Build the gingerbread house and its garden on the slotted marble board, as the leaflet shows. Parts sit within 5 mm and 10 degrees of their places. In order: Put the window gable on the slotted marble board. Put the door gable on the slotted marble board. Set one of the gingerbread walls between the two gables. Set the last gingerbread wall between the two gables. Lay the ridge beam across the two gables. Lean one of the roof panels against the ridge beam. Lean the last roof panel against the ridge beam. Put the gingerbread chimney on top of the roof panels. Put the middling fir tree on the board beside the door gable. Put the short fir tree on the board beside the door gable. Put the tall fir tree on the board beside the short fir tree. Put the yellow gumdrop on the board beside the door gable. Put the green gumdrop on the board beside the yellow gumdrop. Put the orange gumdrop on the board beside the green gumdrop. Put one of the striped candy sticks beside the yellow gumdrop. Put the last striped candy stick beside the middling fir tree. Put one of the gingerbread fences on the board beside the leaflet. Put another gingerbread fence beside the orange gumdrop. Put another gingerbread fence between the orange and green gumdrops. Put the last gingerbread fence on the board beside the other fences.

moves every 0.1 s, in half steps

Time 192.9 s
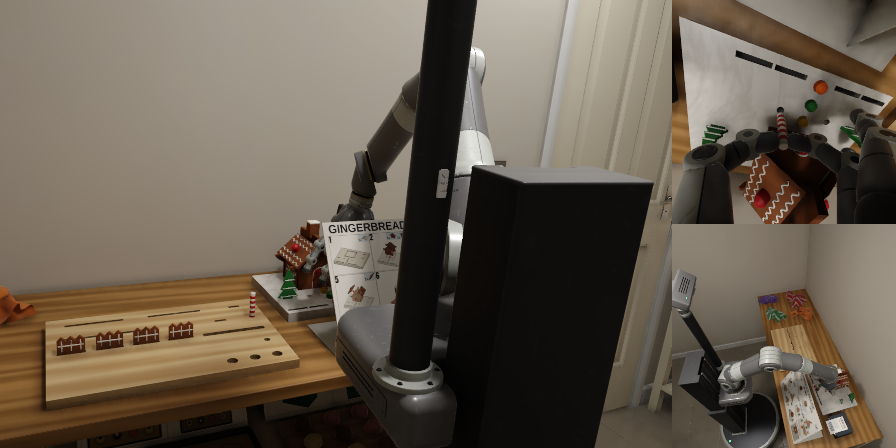C515 R515623606483598508427493432007t500483657i530595677m500513660r470595676e555495527

R501506498
hold
hold
hold
R500504500
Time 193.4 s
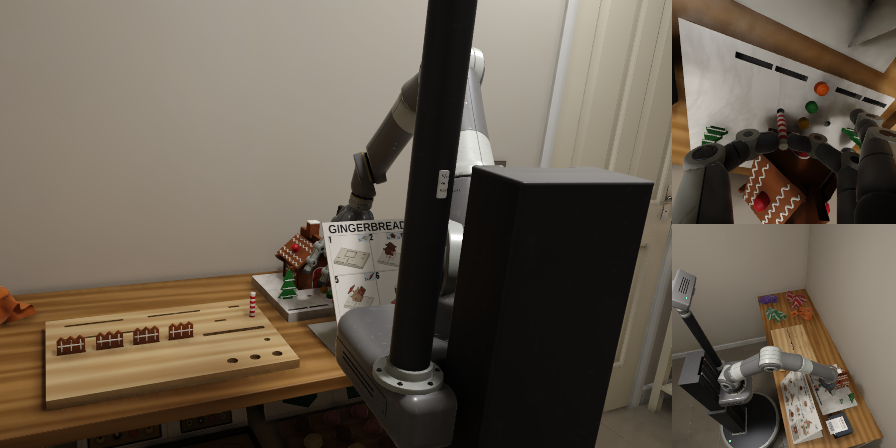C515 R516623606484598508427494432007t500483657i530595677m500513660r470595676e555495527

R500508500497500501500
R500510500
R500512500
R500512500
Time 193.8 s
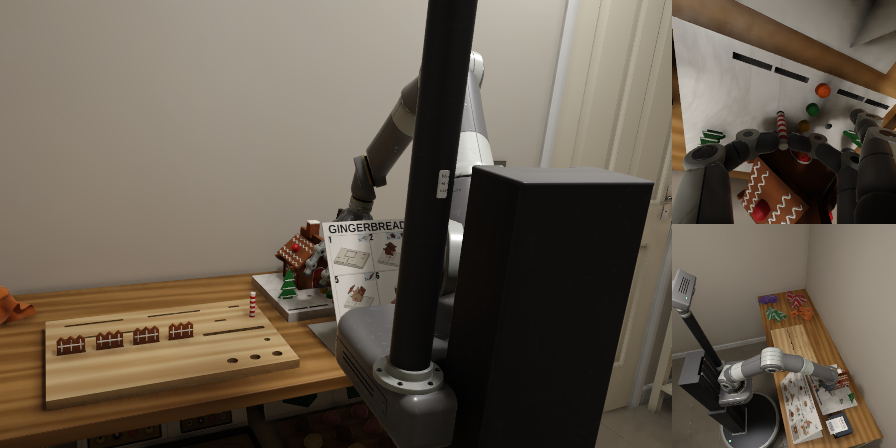C515 R516626606483598507427492432007t500483657i530595677m500513660r470595676e555497528

R500510500
R500510500
R500510500
R500510500
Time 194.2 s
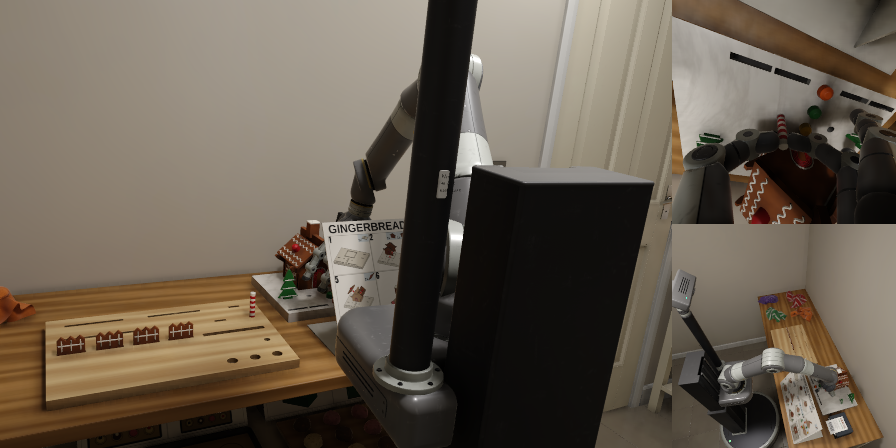C515 R516628607483598507427492432007t500483657i530595677m500513660r470595676e555498529

R500512500
R501512498
R501508498
hold
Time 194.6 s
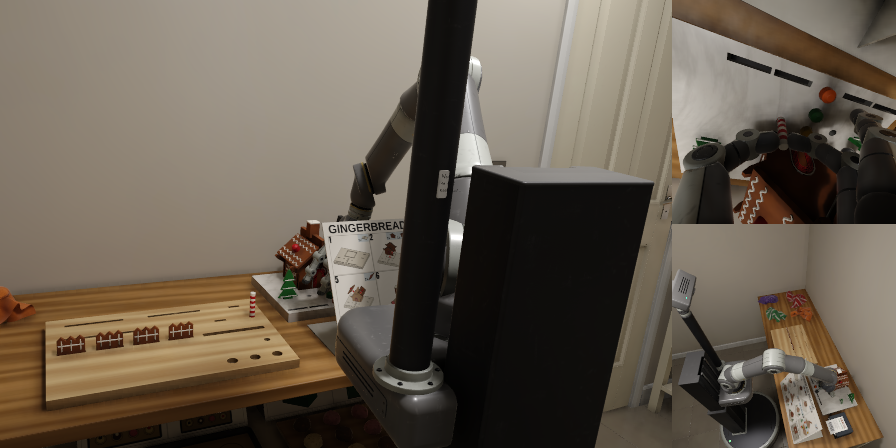C515 R516630606483598507427492432007t500483657i530595677m500513660r470595676e555499530

hold
Rt500503499
Rt500502499m500496498
Rt500499500m500500501
Rt500498500m500502500
Rt500497500m500503500
Rt500496500m500504500
Rt500494500i500510495m500506500r500510495
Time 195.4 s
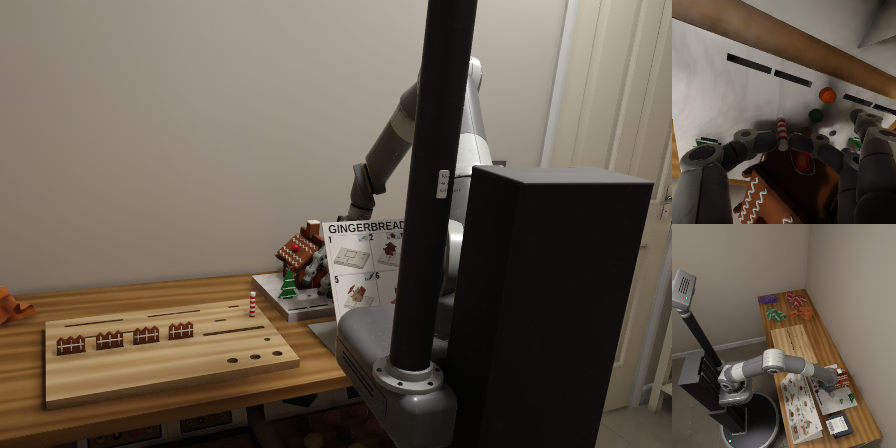C515 R516630606483598507427492432013t500480657i530595677m500516660r470595676e555499530

Rt500497500i500517491r500517491
Ri500519489r500517490
Ri500516489m500502500r500516489
Ri500512491r500513490
